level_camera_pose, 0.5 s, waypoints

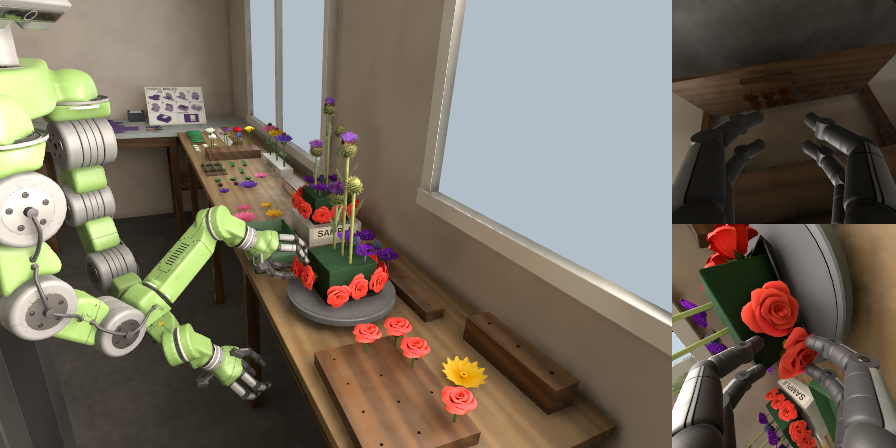R -81 561 1025, 75 57 35, -63 77 11, 46, tips 19 -30 146, 18 33 146, -18 33 146, -18 -30 146. L -163 820 867, 62 70 36, -34 -18 92, 44, tips 19 30 146, 18 -30 147, -18 -30 147, -18 30 146. Base. Camera 1530, 2 40 92, 100 -4 0
R480640506575557535437577511046t500500500i500500500m500500500r500500500 L459705467562570536466482592044t500500500i500500500m500500500r500500500 B500500500

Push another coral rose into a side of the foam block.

R482640506575556535437577512041i500495500m500493500 Lt500501500r500501500
